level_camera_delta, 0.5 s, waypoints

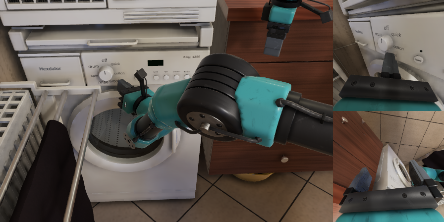R 288 383 727, 0 100 0, -42 0 -91, 94. L -140 556 766, -65 -7 75, 73 23 65, 0. Camera 1309, 0 65 76, 100 0 0

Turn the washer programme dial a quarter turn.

L489472504513498503501
